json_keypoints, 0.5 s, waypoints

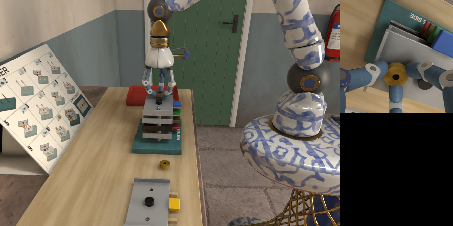R 498 -45 157, 0 0 -100, 9 100 0, 23, tips 0 -20 146, 15 12 146, -17 9 146. Base. Camera 440 758 487, 3 -89 -45, -100 -4 2
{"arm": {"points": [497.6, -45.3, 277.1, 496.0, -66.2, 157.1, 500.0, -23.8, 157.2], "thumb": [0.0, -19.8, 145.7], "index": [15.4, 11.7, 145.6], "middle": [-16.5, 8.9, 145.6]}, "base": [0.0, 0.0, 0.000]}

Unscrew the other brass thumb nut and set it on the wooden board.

{"arm": {"points": [497.3, -44.8, 280.2, 509.4, -52.7, 160.3, 486.2, -36.9, 160.2], "thumb": [0.0, -7.2, 139.7], "index": [0.4, -1.0, 136.5], "middle": [-0.2, 0.0, 136.1]}, "base": [0.1, 0.0, 0.000]}
